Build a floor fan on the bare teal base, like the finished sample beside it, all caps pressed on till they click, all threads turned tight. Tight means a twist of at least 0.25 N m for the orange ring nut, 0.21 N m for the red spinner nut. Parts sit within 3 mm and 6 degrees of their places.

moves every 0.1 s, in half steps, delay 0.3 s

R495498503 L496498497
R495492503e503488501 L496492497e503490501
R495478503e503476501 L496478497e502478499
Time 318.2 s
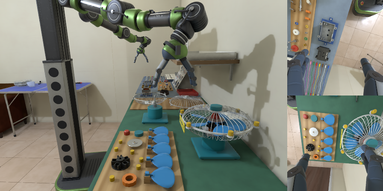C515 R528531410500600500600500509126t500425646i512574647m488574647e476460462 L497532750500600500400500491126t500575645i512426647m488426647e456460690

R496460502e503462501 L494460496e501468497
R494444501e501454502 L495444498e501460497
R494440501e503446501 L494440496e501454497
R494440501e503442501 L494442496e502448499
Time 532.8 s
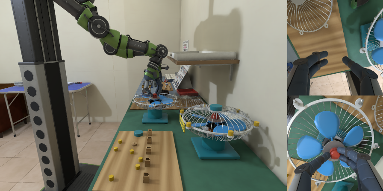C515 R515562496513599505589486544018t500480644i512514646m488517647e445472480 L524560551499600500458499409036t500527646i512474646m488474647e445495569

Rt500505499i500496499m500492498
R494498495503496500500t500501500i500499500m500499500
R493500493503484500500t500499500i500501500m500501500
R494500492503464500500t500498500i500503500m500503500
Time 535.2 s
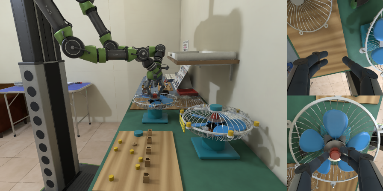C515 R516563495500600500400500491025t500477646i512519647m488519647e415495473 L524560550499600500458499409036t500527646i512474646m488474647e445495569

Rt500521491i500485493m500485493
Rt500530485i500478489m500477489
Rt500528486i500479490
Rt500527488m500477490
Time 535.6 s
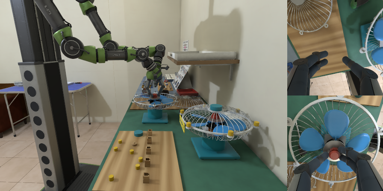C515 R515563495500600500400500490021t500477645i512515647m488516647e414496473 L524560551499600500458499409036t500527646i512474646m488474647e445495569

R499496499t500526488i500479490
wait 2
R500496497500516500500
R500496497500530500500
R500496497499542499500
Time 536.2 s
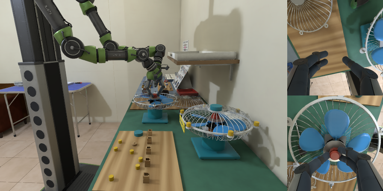C515 R516564495500600500400500490019t500479644i512515646m488515646e415495473 L524560551499600500458499409036t500527646i512474646m488474647e445495569

R500496497500546497500
R498496496500546497500
R498496496500546500500
R498496496500546500500
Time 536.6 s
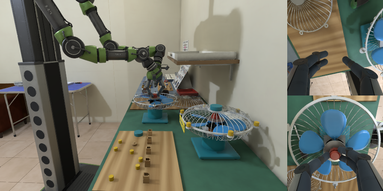C515 R516564495499600500400499508019t500479644i512515646m488516646e415495474 L524560551499600500458499409036t500527646i512474646m488474647e445495569

R498496496499546499500
R498496496499546499500
R498496496499548499500
R498496496500548500500
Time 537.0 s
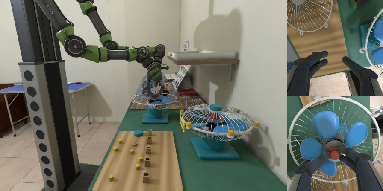C515 R516564495500600501406499534019t500479644i512515646m488516646e417494476 L524560551499600500458499409036t500527646i512474646m488474647e445495569

R498496496500548500500
R498496496499546499500
R497496494499546499500
R497496494499546499500
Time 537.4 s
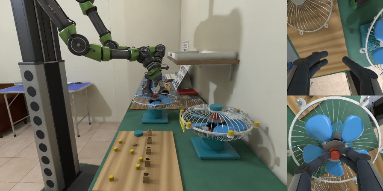C515 R516564495500600501419499559019t500479644i512515646m488516646e421492478 L524560551499600500458499409036t500527646i512474646m488474647e445495569

R497496494499546501500
R497496494499546501500
R497496494499546501500
R497496494499548499500
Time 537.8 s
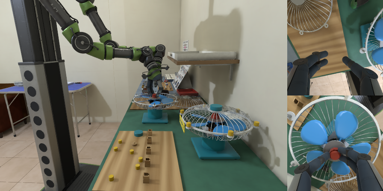C515 R516564495500600501438500579019t500480644i512515646m488516646e425489481 L524560551499600500458499409036t500527646i512474646m488474647e445495569

R495496493499548499500
R495496493500548500500
R495496493499546501500
R495496493499546501500i500478490m500476489
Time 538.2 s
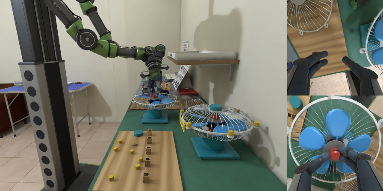C515 R516564495500600500463500593019t500480644i512515646m488516646e430485483 L524560551499600500458499409036t500527646i512474646m488474647e445495569

R495496493499546501500
R494496495499548501500
R494496495500544500500
R494496495500532500500
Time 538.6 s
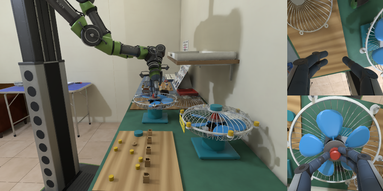C515 R516564495500600500489500599019t500480644i512515646m488516647e437479485 L524560551499600500458499409036t500527646i512474646m488474647e445495569

hold
hold
hold
hold
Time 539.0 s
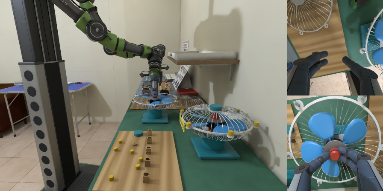C515 R516564495501600501512499599019t500480644i512515646m488516647e441475486 L524560551499600500458499409036t500527646i512474646m488474647e445495569

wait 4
R496498499500500500500
hold
hold
hold
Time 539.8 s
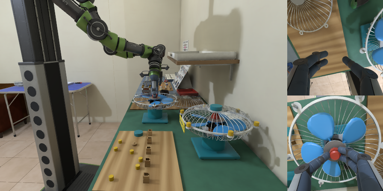C515 R516564495500600501513499599019t500480644i512515646m488516646e442474486 L524560551499600500458499409036t500527646i512474646m488474647e445495569

R496496496499496501500t500517494i500485494m500484493
R495496493499490501500t500504499i500496499m500496499
R495496493497468500500t500499500i500501500m500501500
R495496493499442499500t500498500i500502500m500502500
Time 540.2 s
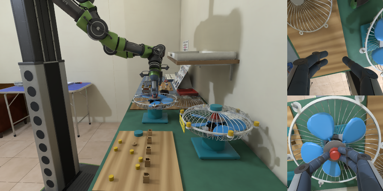C515 R516564495500600501513499599019t500480644i512515646m488516646e442474486 L524560550499600500458499409036t500527646i512474646m488474647e445495569

R496498496500406500500t500496500i500502500m500503500
R496498496500380500500t500494500i500505499m500506500
R494500497500364500500i500507499m500509499
R496500499500358497500t500498501
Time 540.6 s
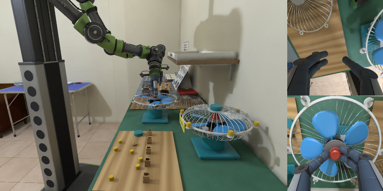C515 R516563495500600501483499598025t500477644i512519647m488519647e435481484 L524560551499600500458499409036t500527646i512474646m488474647e445495569

R499498499500360497500i500504500m500504500
R500498500500366497500i500498501m500498501
R501498499500384497500t500504500i500496500m500496500
R500498497501404496500t500505500m500495500
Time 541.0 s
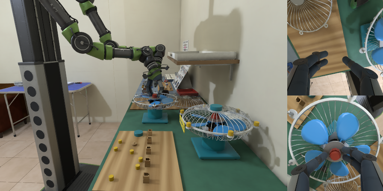C515 R515564495498600500416499554036t500473645i512526646m488527646e420492478 L524560550499600500458499409036t500527646i512474646m488474647e445495569

R500496497501436496500t500505500i500495500m500495500
R497498497501466499500t500505500i500496500m500495500
Rt500505500i500496500m500495500
Rt500500501i500495500m500495500
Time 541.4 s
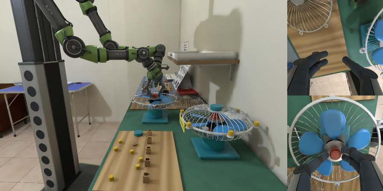C515 R516564495500600500400500495028t500477645i512522646m488522647e415495473 L524560550499600500458499409036t500527646i512474646m488474647e445495569

Rt500499500m500499500
Rt500504499i500499500m500497499
Rt500516494i500491497m500489496
Rt500526488i500483493m500481493
Rt500530484i500479490m500478490
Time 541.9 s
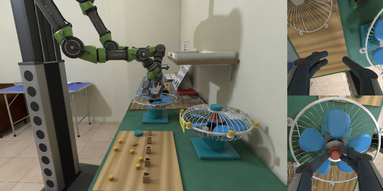C515 R516563495500600500400500490023t500478646i512518647m488519647e415495473 L524560551499600500458499409036t500527646i512474646m488474647e445495569

R497498500500506500500t500528485
R497496500499520499500t500528486i500479491m500477490
R496496499500534497500t500526487i500480492m500478491
R496496499500542497500
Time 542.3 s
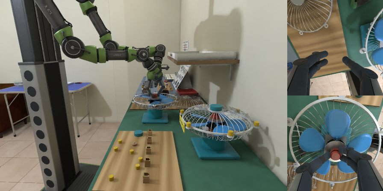C515 R516564495499600500400499491018t500482644i512516646m488517646e415495473 L524560551499600500458499409036t500527646i512474646m488474647e445495569

R496496499500546500500t500528486i500479491
R497496500500546500500
R497496500500546500500
R496496499499546499500
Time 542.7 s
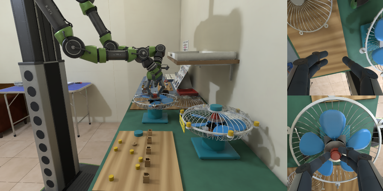C515 R516564495500600500401500513018t500481644i512516646m488517646e416495474 L524560551499600500458499409036t500527646i512474646m488474647e445495569

R496496499499546499500
R497496500499546499500t500525488i500482492m500480491
R499496499500548500500t500527486i500479491m500477490
R497496497500548500500t500525488i500481492m500480491
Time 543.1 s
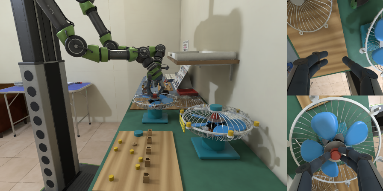C515 R516564495500600500408500540018t500481644i512516646m488517646e418493476 L524560550499600500458499409036t500527646i512474646m488474647e445495569

R497496497500546500500t500527487i500479491m500478491
R497496497499546499500
R499496499499546499500m500477490
R499496499499546499500
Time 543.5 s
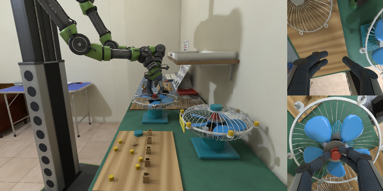C515 R516564495500600500423500564018t500482644i512516646m488518646e422491478 L524560551499600500458499409036t500527646i512474646m488474647e445495569

R497496497500546500500
R497496497500546500500
R497496497500546500500
R497496497499546499500
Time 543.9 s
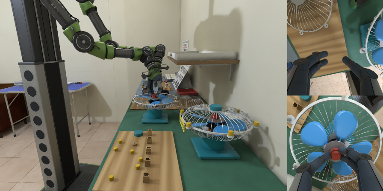C515 R516564495500600500443500582018t500482644i512516646m488518646e426488481 L524560551499600500458499409036t500527646i512474646m488474647e445495569

R497496497499542499500
R497496497500532500500
R497496497500524500500
R497496497500518500500
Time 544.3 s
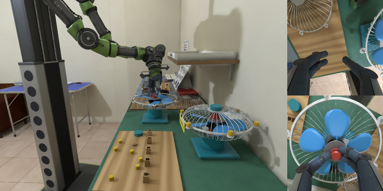C515 R516564495500600500467500595018t500482644i512516646m488518646e431484483 L524560551499600500458499409036t500527646i512474646m488474647e445495569

R497496497500516500500
R497496497500516500500
R497496497500516500500
R497496497499516499500
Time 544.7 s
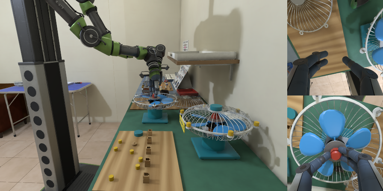C515 R515564495500600500479500598018t500482644i512516646m488518646e434482484 L524560551499600500458499409036t500527646i512474646m488474647e445495569

R497496497500516500500
R497496497500516500500
R497496497500518500500
R497496497499518499500
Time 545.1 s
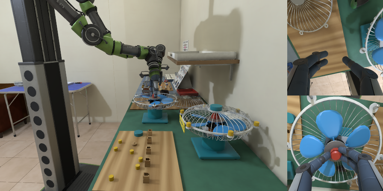C515 R515564495500600500488500599018t500482644i512516646m488518646e436480484 L524560551499600500458499409036t500527646i512474646m488474647e445495569

R497498497500496500500
hold
hold
hold
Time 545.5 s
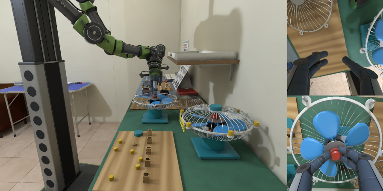C515 R515564495500600500495500600018t500482644i512516646m488518646e437479485 L524560551499600500458499409036t500527646i512474646m488474647e445495569

hold
R496498499500514500500
R496498499500526500500
R496498499500536500500
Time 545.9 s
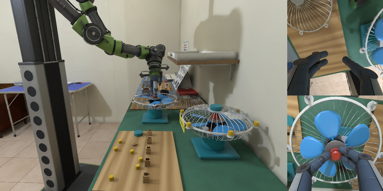C515 R515564495500600500491500600018t500482644i512516646m488518646e436480485 L524560551499600500458499409036t500527646i512474646m488474647e445495569

R497498497500536500500
R497496497500526500500
hold
hold
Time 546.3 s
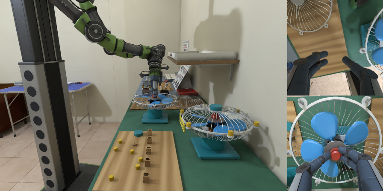C515 R515564495500600501508499600018t500482644i512516646m488518646e441476486 L524560550499600500458499409036t500527646i512474646m488474647e445495569

R497498497499504499500
hold
hold
R497496497500502500500
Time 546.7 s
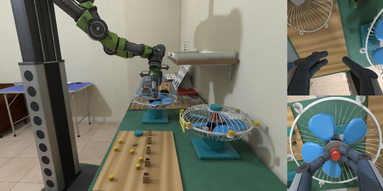C515 R515564495500600501513499599018t500482644i512516646m488518646e442474486 L524560551499600500458499409036t500527646i512474646m488474647e445495569

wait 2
Rt500520492i500484493m500481493 Lt500495500i500504500m500504500
Rt500507498i500494498m500493498 L499496501500500497500t500487500i500511500m500512500
Rt500499500i500501500m500501500 L500496503501498496500t500487500i500511500m500512500
R497494497t500498500i500502500m500502500 L499496504503498494500t500494500i500511500m500507500
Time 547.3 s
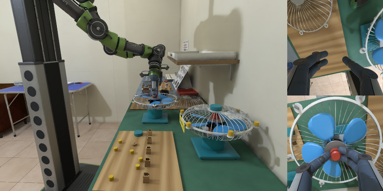C515 R515564495500600500514500599018t500482644i512516646m488518646e442474486 L524560551499600500458499409036t500527646i512474646m488475647e445495569

R497480497t500497500i500503500m500503500 L499496504503498494500t500496499i500505500m500506499
R497462497t500500501i500501501m500498500 L500496506503500494500i500499500m500501499
R498452487500508497500t500502500i500498500m500497499 L500496506501498493500t500494498i500501499m500503499
R500452473500520494500t500506498i500494498m500494498 L502496507502498491500t500499500i500502500m500502500
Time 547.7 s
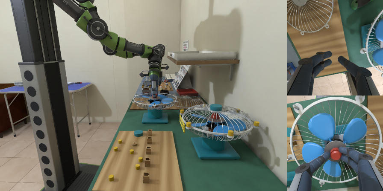C515 R515563495500600500514500599024t500479645i512519646m488521647e442475486 L524559551502600500458501409013t500515646i512486647m488485647e444496569

R504460449500540492500t500501500i500499500m500499500 L502496507502498491500t500498499i500503499
R507470428502556489500 L503496508502498491500t500495498i500506499m500505499
R509482410504572484500i500503501 L503494508501498490500t500501501i500501501m500500501
R510494401505582483500 L503494508502498489500t500499500i500501500m500501500
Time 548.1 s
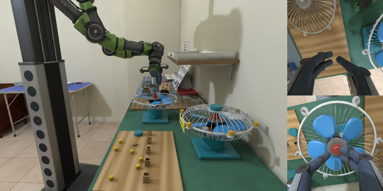C515 R516556492502600500522499598018t500482644i512517646m488518646e438479483 L525559553506600502459504409007t500511645i512487646m488488646e442496569

R507502401506586484500i500501500 L502494510502498489500t500504502i500499501m500498501
R503508402509588487500 L503494511504498487500i500499500
R498514408511588488500 L502494513504496487500t500502501
R495520414514588488500 L503494511504496487500
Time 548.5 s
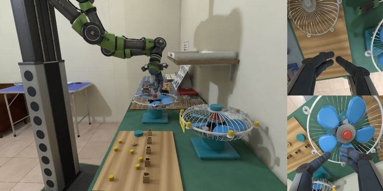C515 R519553477512599499561493579021t500480645i512519647m488519647e439480474 L526559554512599503461507408004t500510645i512489646m488490646e439498570

R488524421514588491500 L505494513504496487500
R481526426515588492500 L505492513502498486500
R473526432515588495500 L505494513502498486500
R466524439517588496500 L505494513504498487500
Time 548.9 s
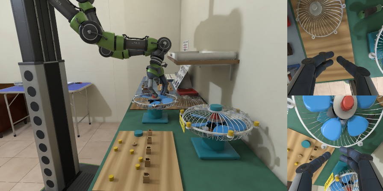C515 R519556461518598498592483537021t500480645i512519647m488519647e440480464 L527558557519598505463512408007t500512646i512489646m488489647e436499570

R458520445517588499500 L505494513504496487500
R451518450518588501500 L505494513502496489500
R443514453517588502500 L505494510501498490500
R436510454517588505500 L505494510501498490500
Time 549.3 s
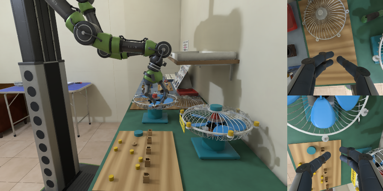C515 R515561450520598497596480483021t500480645i512519647m488519647e436483456 L529557559527596507466517408007t500512646i512488646m488489647e433500570

R429504456516588506500 L505494510502498491500
R422498458514588508500 L505494510502498491500
R413492458513588509500 L506494508502498491500
R409488460512588511500 L505496507501498493500
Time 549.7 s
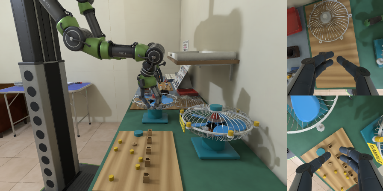C515 R506563441517599498574486434021t500480645i512519647m488519647e425490451 L530556561533594509468519407007t500512646i512488646m488489647e430500571

R405484459512588511500 L505496507501498493500
R405482461510588512500 L505496507501498493500
R409482465508580512500 L503496506
R419482469505572513500 L504496504501498496500
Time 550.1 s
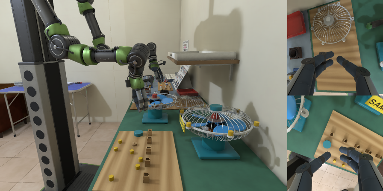C515 R491562434510599498530495405021t500480645i512519647m488519647e408497450 L531555562537592510471522407007t500512646i512488646m488489647e429501571

R437486477502554510500 L504496504
R453490484502540507500 L503496503500500497500
R473494491502522504500 L500498503500500497500
L499498501
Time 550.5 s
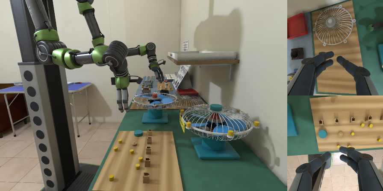C515 R476559427502600500483500401021t500480645i512519647m488519647e395501453 L532555563539591511472524407007t500512646i512488646m488489647e429501571

hold
hold
hold
hold
